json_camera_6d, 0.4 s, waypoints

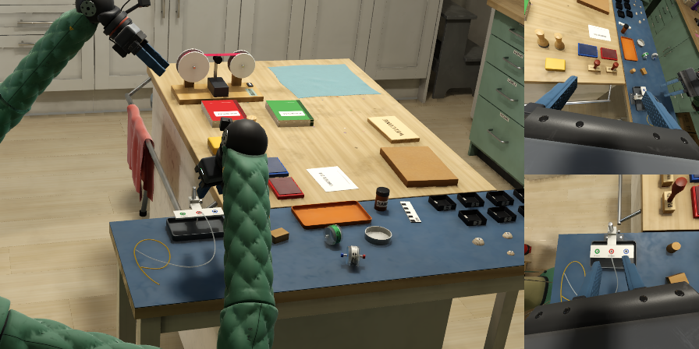R -107 33 1839, -35 46 82, 87 -17 47, 35. L -236 -252 2044, 71 68 18, 3 23 -97, 110. Camera 1783, 8 -89 -45
{"right": {"position": [-0.107, 0.033, 1.839], "rotation": [-0.357, -0.872, 0.334, 0.865, -0.174, 0.470], "gripper": 0.035}, "left": {"position": [-0.236, -0.252, 2.044], "rotation": [0.702, -0.698, -0.143, 0.032, 0.232, -0.972], "gripper": 0.110}}

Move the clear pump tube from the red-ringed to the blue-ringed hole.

{"right": {"position": [-0.112, 0.040, 1.848], "rotation": [-0.359, -0.870, 0.339, 0.864, -0.172, 0.472], "gripper": 0.035}, "left": {"position": [-0.236, -0.252, 2.044], "rotation": [0.701, -0.699, -0.144, 0.032, 0.233, -0.972], "gripper": 0.110}}
